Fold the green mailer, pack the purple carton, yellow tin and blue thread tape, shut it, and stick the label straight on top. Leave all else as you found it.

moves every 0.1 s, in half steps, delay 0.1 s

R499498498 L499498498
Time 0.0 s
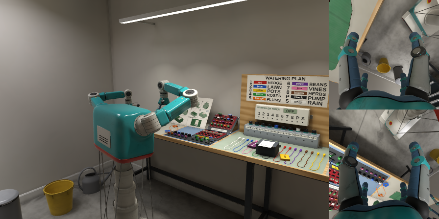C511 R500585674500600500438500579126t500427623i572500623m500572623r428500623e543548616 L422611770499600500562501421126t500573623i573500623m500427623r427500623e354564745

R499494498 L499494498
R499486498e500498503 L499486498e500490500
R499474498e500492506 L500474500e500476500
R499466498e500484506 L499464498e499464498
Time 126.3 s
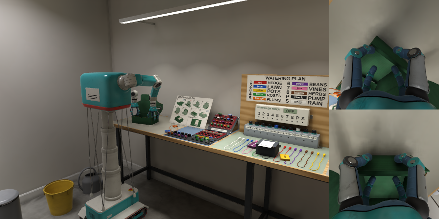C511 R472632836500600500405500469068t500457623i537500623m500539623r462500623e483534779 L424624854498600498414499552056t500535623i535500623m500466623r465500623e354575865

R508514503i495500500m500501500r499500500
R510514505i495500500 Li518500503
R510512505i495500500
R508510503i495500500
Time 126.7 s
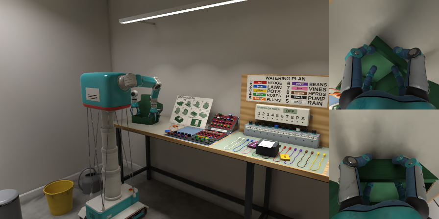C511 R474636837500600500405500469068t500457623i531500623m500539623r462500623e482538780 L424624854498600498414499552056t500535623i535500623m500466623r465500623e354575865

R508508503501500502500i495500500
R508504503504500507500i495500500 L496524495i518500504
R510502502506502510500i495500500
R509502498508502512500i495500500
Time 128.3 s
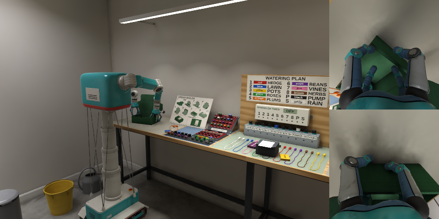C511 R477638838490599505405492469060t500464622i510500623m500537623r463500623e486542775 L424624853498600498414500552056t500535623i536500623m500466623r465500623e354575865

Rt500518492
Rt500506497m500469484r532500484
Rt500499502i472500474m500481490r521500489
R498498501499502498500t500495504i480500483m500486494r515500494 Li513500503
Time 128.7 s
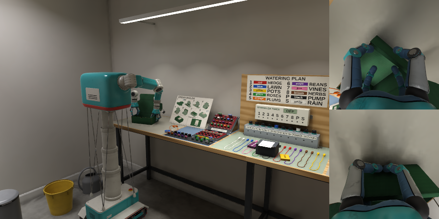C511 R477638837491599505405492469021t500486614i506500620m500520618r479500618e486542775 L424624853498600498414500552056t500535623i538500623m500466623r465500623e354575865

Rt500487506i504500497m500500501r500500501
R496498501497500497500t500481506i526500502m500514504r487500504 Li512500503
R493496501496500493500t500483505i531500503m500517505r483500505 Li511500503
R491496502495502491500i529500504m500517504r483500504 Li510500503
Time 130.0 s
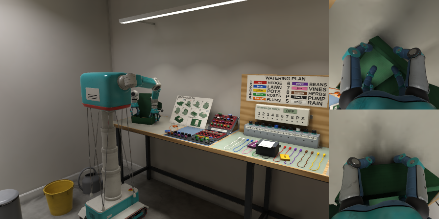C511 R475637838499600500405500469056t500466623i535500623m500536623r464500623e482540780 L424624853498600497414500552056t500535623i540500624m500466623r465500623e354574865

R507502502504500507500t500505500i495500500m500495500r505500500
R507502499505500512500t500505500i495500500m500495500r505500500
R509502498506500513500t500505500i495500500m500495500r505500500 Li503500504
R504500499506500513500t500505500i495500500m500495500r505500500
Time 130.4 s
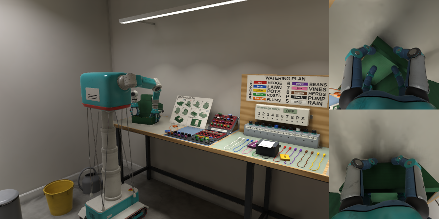C511 R476638838495600503405496469044t500472623i529500623m500530623r470500623e484541778 L424624853498600498414499552056t500535623i533500622m500466623r465500623e354575865

R506500498505500512500t500505500i495500500m500495500r505500500
R504500499t500505500i495500500m500495500r505500500 Li504500504
R506500500499500496500t500505500i495500500m500495500r505500500
Rt500505500i495500500m500495500r505500500 Li505500504
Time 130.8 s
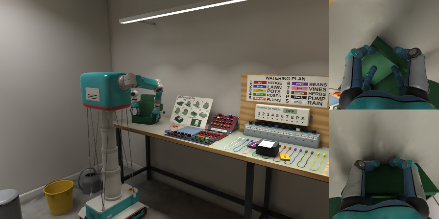C511 R477638837487599506406489469032t500479623i524500623m500524623r476500623e487543775 L424624853498600498414499552056t500535623i533500622m500466623r465500623e354575865

R501500502499500496500t500505500i495500500m500495500r499500500
Rt500505500i495500500m500495500r499500500 Li506500504
R500500500499500498500t500505500i495500500m500500499
Rt500505500i495500500 Li507500504
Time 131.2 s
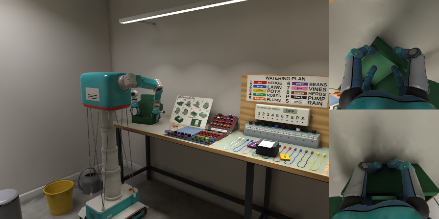C511 R477638838490599505405492469022t500485623i518500623m500520624r477500623e486542776 L424624853498600498414500552056t500535623i533500623m500466623r465500623e354575865

Rt500505500i495500500m500501500
Rt500505500i495500500 Li507500504
R501498502t500505500i494500500 Li508500504
Rt500503500i494500500
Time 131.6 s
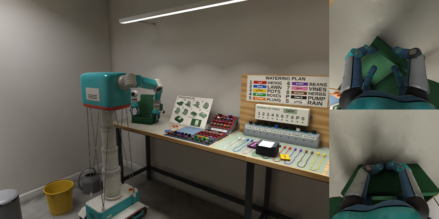C511 R477638838491599505405493469017t500491624i513500623m500521623r477500623e486542776 L424624853498600498414500552056t500535623i533500623m500466623r465500623e354575865

Rt500500499i494500500
Ri493500499 Li508500504
Rt500510495i488500493m500487495r512500496 L496512501
Rt500520488i475500480m500473485r526500486 L496496501i509500504
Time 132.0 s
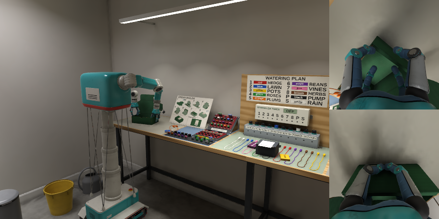C511 R477638838491599505405493469017t500491624i508500625m500522624r477500623e486542776 L424624853498600498414499552056t500535623i534500623m500466623r465500623e354575865

Rt500527480i466500467m500464474r536500475 L500480500
Rt500522484i470500473m500470480r529500481 L503464495
Rt500519487i473500479m500475485r523500486 L503466495i498500499
Rr523500487 L502484499i494500497
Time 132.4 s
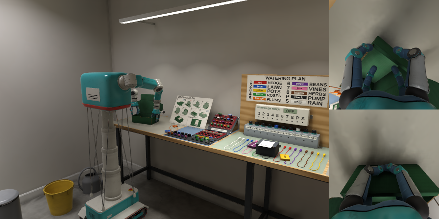C511 R477638838491599504405493469009t500495622i506500623m500517622r482500622e486542776 L424620853499600499414499551056t500535623i542500626m500466623r465500623e354573866

R499498498 Li494500497
hold
L499496496t500497500i496500499m500502500r502500500
L513496478505508496500t500495500i494500500m500504501r505500500
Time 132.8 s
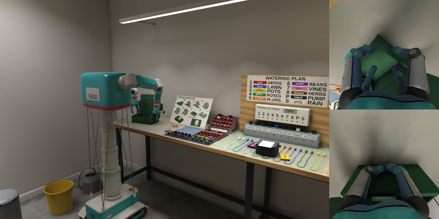C511 R477638838491599504405493469010t500495622i507500623m500518622r481500622e486542776 L425618853499600500414499551056t500535623i535500623m500466623r465500623e355573866

L530496455509518492500t500495500
Ri474500479m501476485 L541494441511522491500t500495500i495500500m500505500r505500500
Rm501476485 L544494441511522491500t500495500i494500500m500506500r505500500
Rm502476485 L543494442511522491500t500495500i494500500m500506500r505500500
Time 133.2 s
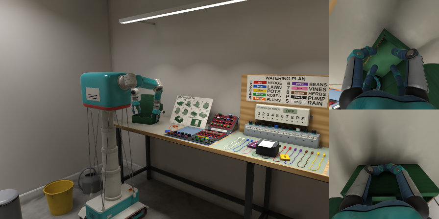C511 R477638838491599504405493469010t500495622i507500623m500518622r481500622e486542776 L431618845504600505420500560046t500529623i530500623m500470623r470500623e360573863

Rm502476485 L544494444511524491500t500495500i495500500m500505500r505500500
Rt501520486i474499479m502476485 L547494447511524491500t500495500i494500500m500506500r505500500
Rt501520486i474499479m502476485r523499486 L548494448512524490500t500495500i494500500m500506500r505500500
Rt501520486i474499479m502476485r523499486 L549494453511526488500t500495500i494500500m500506500r505500500
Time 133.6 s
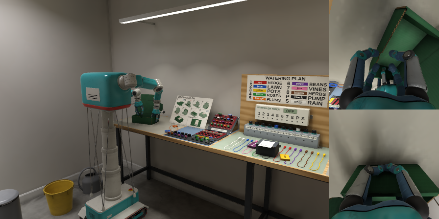C511 R477638838491599504405493469010t500495622i507500623m500518622r481500622e486542776 L441617833512599512432499574033t500523623i523500623m500476623r476500623e370572858

Rt501520486i474499479m502476485r523499486 L554496456511528488500t500495500i494500500m500506500r505500500
Rt501520486i474499480m502476486r523499487 L557498465512528490500t500495500i494500500m500506500r505500500
Rt501520486i474499480m503476486r523499487 L559500470512528490500t500495500i494500500m500506500r505500500
Rt501520486i474499480m503476486r523499487 L558504482512526490500t500495500i494500499m500506499r505500500
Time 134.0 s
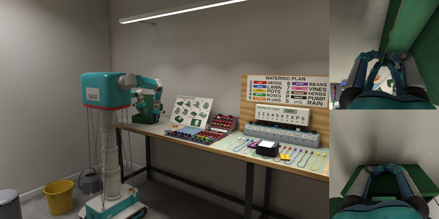C511 R477638838491599504405493469010t500495622i507500623m500518622r481500622e486542776 L454617824523596517449497586020t500516623i516500624m500483624r481500623e379569852

Rt501520486i474499480m503476486r523499487 L557506493511526488500t500495500i494500499m500506499r505500500
Rt501520486i474499480m503476486r523499487 L550506499508522491500t500495500i495500500m500505500r505500500
Rt501520486i474499480m503476486r523499487 L538504504508516493500i497500500m500504500r505500500
Rt501520486i474499480m503476486r523499487 L522502505505510496500t500498499i498500499m500502499r503500499
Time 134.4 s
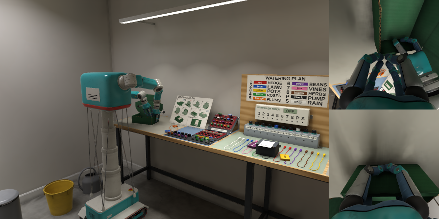C511 R477638838491599504405493469010t500495622i507500623m500518622r481500622e486542776 L467618823533592519466493594007t500510623i510500623m500489623r487500623e385566847

Rt501520486i474499480m503476486r523499487 Lt500494497i491500495m500509495r509500495
Rt501520486i474499480m504476486r523499487 Lt500499500i499500500m500501500r502500500
Rt501520485i474499480m504476485r523499486 Lr501500501
Rt501520485i474499480m504476485r523499487
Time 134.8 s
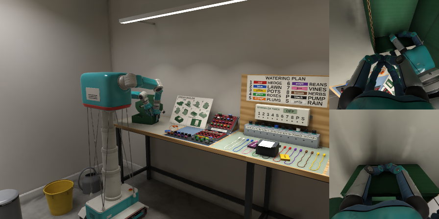C511 R477638838491599504405493469010t500495622i507500623m500518622r481500622e486542776 L470619823535591519470492595003t500508623i508500623m500492623r491500623e387565846

Rt501520485i474499480m504476486r523499487 L502506499
Rt501520486i474499480m504476486r523499487 L504516499
Rt502520486i474499480m504476486r523499487 L502522499
R499498498t502520485i474499480m504476486r523499487 L495520497
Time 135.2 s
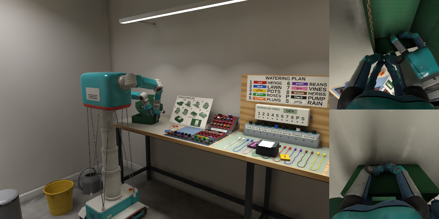C511 R477638838491599504405493469010t500495622i507500623m500518622r481500622e486542776 L470622824535592519470492595004t500509623i509500624m500491623r491500624e387566845

R499500498t502520485i474499480m504476486r523499487 L492518497
R499502498t502521485i474499480m504476486r522499487 L489518499i502500501
R499504498t502522484i472499478m504474484r524499486 L489522499
R499506498t502524481i470499474m504471481r527499483 L489526499i507500504
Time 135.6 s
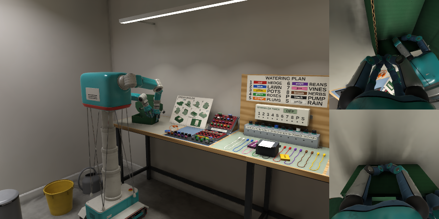C511 R477638838491599505405493469010t500495622i507500623m500518622r481500622e486542776 L469624823536591519470492595006t500509624i503500620m500490624r491500624e386567845

Rt502526479i467500470m503468478r530499480 L489526499i508500504
Rt502526478i466500468m504467476r531499478 L489526499i510500505
Rt502526478m504467476r531499478 L489526499i511500506
Rt502526478i466500467m504467476r531499478 Li512500507m500502500
Rt502525479i467500469m504468478r530498480 Li514500507m500503499
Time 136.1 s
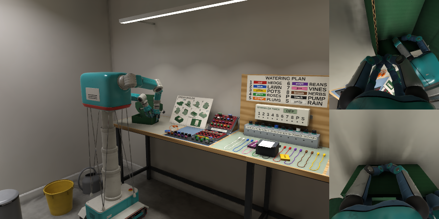C511 R477638838491599505405493469009t500495622i506500623m500518622r481500622e486542776 L469624823538591519470492595006t500510624i502500620m500491623r491500624e385568845

R499506498t502520485i473500478m504476485r522498487 Lt500497498i515500507
Rt502516489i479500485m505482491r515498493 Lt500498499i516500508
R499508498t501513492i484500489m504487494r510498496 Li517500508
Rt501511494i487500492m504490496r506498498 Li519500509
Rt501509495i489500494m504492497r504498498 Li520500509m500504499
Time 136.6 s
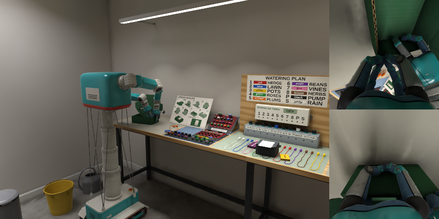C511 R477638838491599505405493469010t500495622i507500623m500518623r481500622e485543776 L469624823538591519470492595006t500510624i503500620m500491623r491500624e385568845

Rt501508496i491500495m503493498r504498499 Li521500509
Rt500507497i492500496m503494498r503498499 Li523500510
Ri493500496m502495498r503498499 Li524500510
Rt500506497m502495498r502498499 Li525500510m500505499
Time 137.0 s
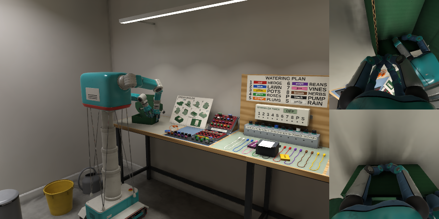C511 R477638838491599505405493469012t500494623i507500623m500519623r480500623e486543776 L469624823538591519470492595006t500510624i503500620m500491624r491500624e385568845

Ri493500496m502496498r502498499 Li526500509
R499506498t500505498i495500498m502496499r502499500 Li528500509m500505498
R500504500t500502499i498500499m501498500r501499500 Lt500498499i529500510
R500502500t500499500i501500500m500501500r499500500 Li530500510
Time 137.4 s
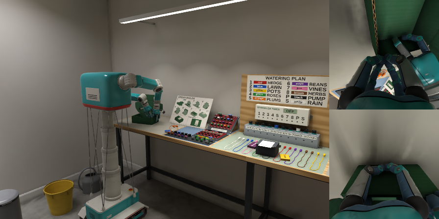C511 R477638838491599505405493469012t500494623i508500623m500520623r479500623e486543776 L469624823538591519470492595006t500510624i503500620m500491624r491500624e385568845

R500500500t500498500i502500500m500502500r498500500 L494520500i531500510m500505498
R501498502t500497500i503500500m500503500r497500500 L499510498t500497499i532500511
R501496504499500498500t500496500i504500500m500504500r496500500 L503498497i533500511
R500492503497498497500t500483500i514500500m500511500r488500500 L506486495t500498499i534500510m500503498
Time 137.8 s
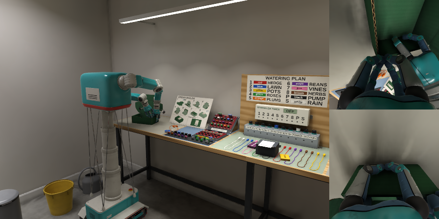C511 R477638838491599505405493469018t500491623i510500623m500522623r477500623e486543776 L469624823536591519470492595005t500510624i505500622m500491624r491500624e385568845

R501482502496498493500t500476500i522500500m500518500r481500500 L497480490m500501499
R500474500497498490500t500479500i521500500m500516500r483500500 L484476485i527500505
R497458500497500490500m500508500r491500500e496458514 L471470485i519500503
R497440500495500491500m500500499r498500500 L461466489i508500500
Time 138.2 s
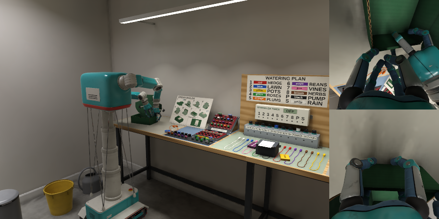C511 R477634839496600502405497468057t500468623i530500623m500538623r460500623e485540777 L468619821536591519470492595003t500508623i530500630m500492623r491500623e386566845

R496428495m500496500 L453464498i484500496
R495428491m500496500 L451468505i476500494
R496452493r503500500 L469482503i479500494
R497482497r505500500
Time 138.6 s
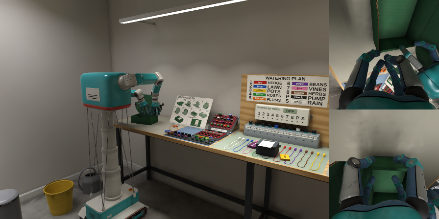C511 R477620838500600500405500468057t500465623i535500623m500536623r460500623e487527777 L459612821536591519470492595003t500508623i517500627m500492623r491500623e381566852

Rr505500500 L499498498i494500497
Rr504500500
hold
hold
R497498497 Li499500500
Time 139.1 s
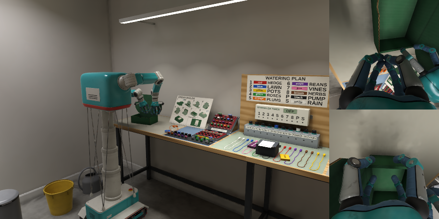C511 R477619838499600500405499468056t500465623i535500623m500535623r465500623e487525777 L458612821535592519470492595003t500508623i509500623m500492623r491500623e381566852

R497498497
hold
hold
R491494487500528500500e498484501 L464490526494500511500t500508500i506500499m500492500r493500499e501500502
R485492476498558501500e500474500 L429484553488498523500t500515500i515500499m500484500r485500500e455490552
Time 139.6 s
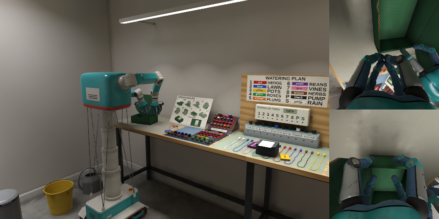C511 R477619838499600500405499468056t500465623i535500623m500535623r465500623e487525777 L458612821535592519470492595003t500508623i509500624m500492623r491500623e381566852

R481492474497568500500e500472497 L417484566487498525500t500521500i523500500m500477500r477500500
R478494474497570500500e496472501 L417482566485498526500t500524500i527500500m500473500r473500500
R483496475502568499500 L420482561484498527500t500519500i520500500m500479500
R486500475502564499500 L422484559485498526500i512500500
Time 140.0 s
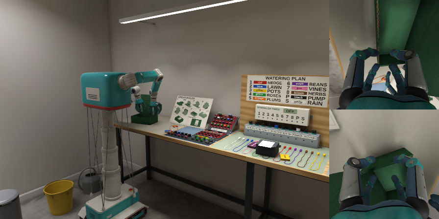C511 R473618833499600499401499515056t500465623i535500623m500535623r465500623e487519777 L442609834518598510469496595046t500530623i529500623m500471623r471500623e370563864

R490498485500540500500 L435486550490498522500r494500500
L449488539492498518500m500498500
R500498497500502500500 L473492521495498510500
L491496505
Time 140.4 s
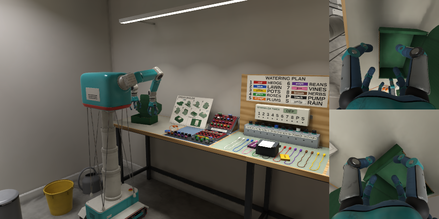C511 R471619829500600500410500544056t500465623i535500623m500535623r465500623e487516777 L427606845501600501468500595069t500541623i541500623m500459623r459500623e360561871

R499498498 L499498498501500502500
L499498498
R496500498
R482514492500506500500
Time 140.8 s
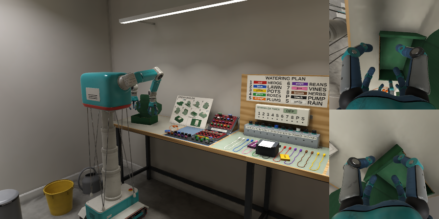C511 R471619829500600500410500544056t500465623i535500623m500535623r465500623e487516777 L426606846499600500468500595069t500541623i541500623m500458623r458500623e359561871

R471528485500512500500
R478528487
R492520494
R499518496500502500500
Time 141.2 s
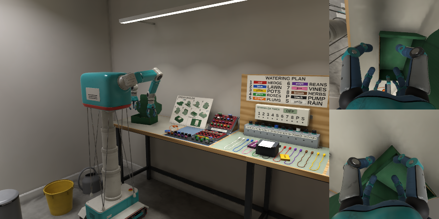C511 R467623828500600500413500549056t500465623i535500623m500535623r465500623e485518778 L426606846499600500468500595069t500541623i541500623m500458623r458500623e359561871

R499520496
R500520497
hold
R499520496
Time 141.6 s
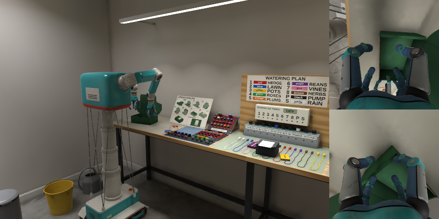C511 R467623828500600500413500549056t500465623i535500622m500535623r465500622e485518778 L425606845500600500468499595069t500541623i541500623m500458623r458500623e359561871

Ri499500502r500500502
hold
R499516496i499500503e491506508 L488496508500498500500t500506500i506500500m500494500r494500500
R499502496r500500502e495498504 L448484526500490500500t500513500i514500500m500487500r487500500
